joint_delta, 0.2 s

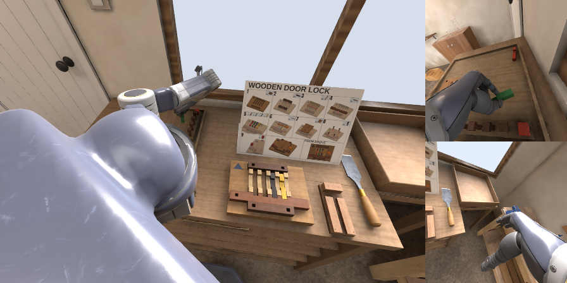R joints 50 85 -56 99 63 -97 37, 530 -238 330, 0 0 -100, 100 0 0, 96, tips 15 -12 123, 21 106 124, 4 106 125, -13 107 122, -28 104 102. L joints 73 74 -93 53 41 -98 144, 356 688 79, 9 29 -95, 91 -41 -4, 2, tips 15 -35 125, 15 -61 126, 7 -44 68, -10 -40 60, -21 -40 54. Torso joints 606. Base. Head 54 49. Camera 80 64 644, 38 52 -76, 81 -59 0

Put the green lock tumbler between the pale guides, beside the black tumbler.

R500501500499500500499500t500500500 L559526486696496467473498t501490497i501510497m500500497r500499497l500499498 B500500500 E499500
